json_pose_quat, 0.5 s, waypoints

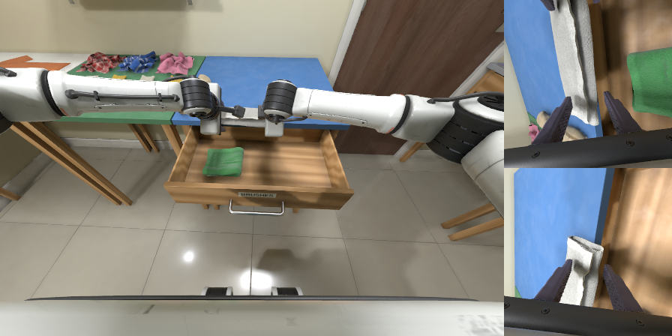R 652 -65 813, 70 -3 -71, -71 3 -71, 61. L 659 107 815, 71 -4 -71, -71 3 -71, 62. Base. Head 0 52. Camera 146 0 1185, 62 0 -78, 0 -100 0
{"right": {"position": [0.652, -0.065, 0.813], "rotation": [0.264, -0.640, 0.667, -0.276], "gripper": 0.061}, "left": {"position": [0.659, 0.107, 0.815], "rotation": [0.262, -0.638, 0.668, -0.279], "gripper": 0.062}, "base": [0.000, 0.000, 0.000], "head": [0.001, 0.901]}

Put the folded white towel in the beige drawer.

{"right": {"position": [0.651, -0.064, 0.810], "gripper": 0.050}, "left": {"position": [0.659, 0.107, 0.812], "rotation": [0.264, -0.641, 0.666, -0.278], "gripper": 0.050}, "head": [0.004, 0.901]}
